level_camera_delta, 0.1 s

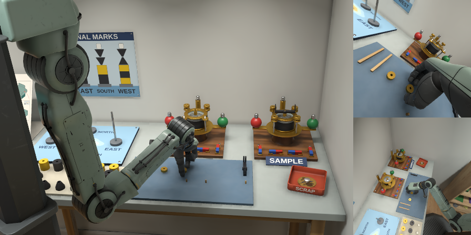R -24 848 1234, 0 100 0, 15 0 99, 36, tips 20 28 148, 31 83 150, 8 83 150, -13 48 80. Base. Camera 878, -3 46 89, 100 6 0

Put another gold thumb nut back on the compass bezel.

R500500500500500500492t500504500i500495500m500495500r500500500 B500500500
